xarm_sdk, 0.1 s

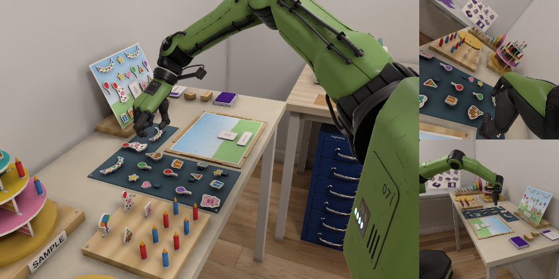R 490 -476 74, 8 1 -100, 54 84 5, 26, tips 16 18 107, 16 75 108, 6 44 74, -10 40 66. Base. Camera 285 302 522, 6 -86 -51, -100 -7 -1
arm.set_servo_cartesian([490.3, -475.5, 73.8, 177.1, 3.7, 147.1])
arm.set_gripper_position(232)
arm.move_thumb(16.2, 18.3, 107.1)
arm.move_index(16.2, 75.3, 107.8)
arm.move_middle(6.3, 43.7, 73.9)
arm.move_ring(-9.8, 40.2, 65.9)
base.move(0.0, 0.0, 0.0)

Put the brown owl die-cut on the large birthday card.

arm.set_servo_cartesian([491.4, -475.6, 46.5, 177.0, 3.7, 147.2])
arm.move_thumb(16.1, 18.4, 107.1)
arm.move_index(16.0, 75.2, 107.8)
arm.move_middle(6.3, 43.7, 74.0)
arm.move_ring(-9.8, 40.1, 66.0)
